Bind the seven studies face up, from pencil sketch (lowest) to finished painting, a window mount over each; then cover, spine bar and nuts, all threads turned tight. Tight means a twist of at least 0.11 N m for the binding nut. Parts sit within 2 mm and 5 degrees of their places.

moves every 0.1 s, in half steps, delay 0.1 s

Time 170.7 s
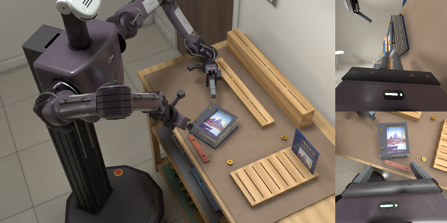C548 R499838537544583535572491431110e449725464 L528854589504522403500598522012e476772662

L498498499
hold
hold
hold
L492494491484500501488
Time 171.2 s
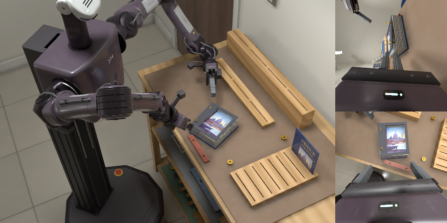C548 R499838537544583535572491431110e449725464 L528854589503523403500597523012e476771662

L488492483473500502500
L487502475480500502500
L493508469
L498506473
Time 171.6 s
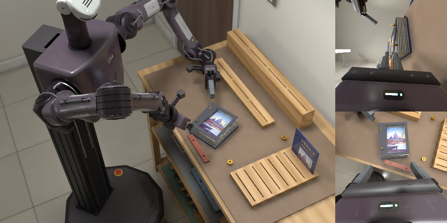C548 R499838537544583535572491431110e449725464 L527854586503510401499599510012e478779660

L498502480
L497500488
L498502493
L498502496
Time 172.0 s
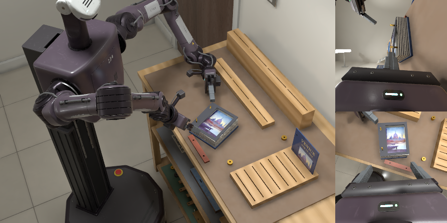C548 R499838537544583535572491431110e449725464 L527855582503510401499600510000e478780659

L498502496
L496502495
L496502495
hold
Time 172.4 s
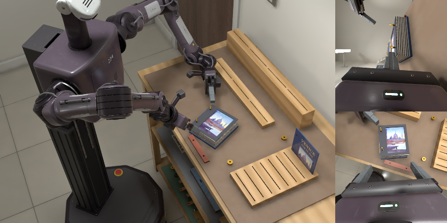C548 R499838537544583535572491431110e449725464 L527856581503510401499600510000e479781659

hold
L498498499
hold
L497498500498500499516
L496496512
L496494528
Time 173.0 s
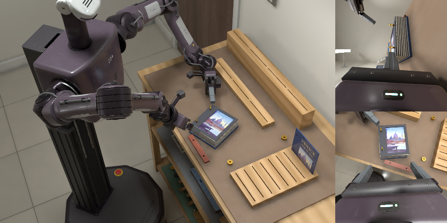C548 R499838537544583535572491431110e449725464 L527856581503509400499600509000e479781658

L497486540
L494482544
L496486528
L498494506500500500500
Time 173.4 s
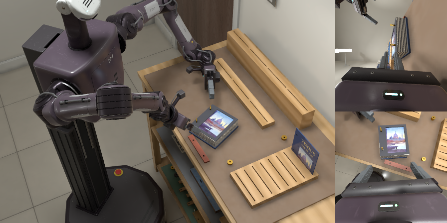C548 R499838537544583535572491431110e449725464 L527854589504509400499600509016e477780660

L497498498
L497498498
L501496496501500498500
L518484483510504487500
